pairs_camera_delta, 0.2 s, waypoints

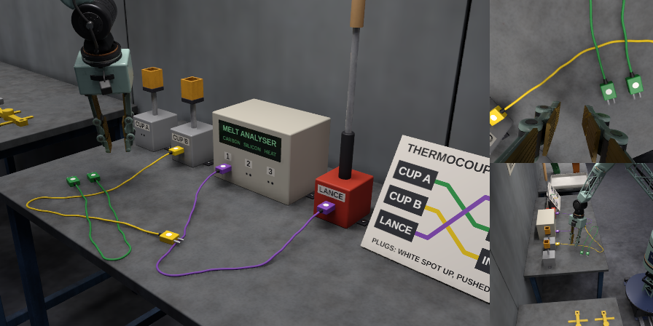R -327 -56 1361, 0 78 62, -100 5 -7, 38. Base. Camera 585, 0 -92 -39

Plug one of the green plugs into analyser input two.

position x=-26 y=+5 z=-11 rotation rx=-0.3 ry=-9.3 rz=-2.9 | base forward=+0 left=+0 turn_left=+0.0
